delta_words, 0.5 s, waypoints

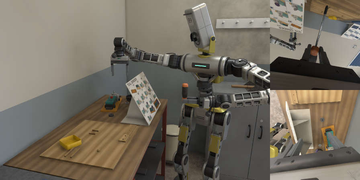R -103 282 1407, -1 100 0, -99 -1 12, 84. L 266 369 1105, -99 0 16, -16 0 -99, 26. Base. Camera 584, 0 27 96, 100 1 0

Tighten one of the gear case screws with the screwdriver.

R right 114 up 23 near 88 cw 1 L up 1 tipaway 0 close 26 B500500500
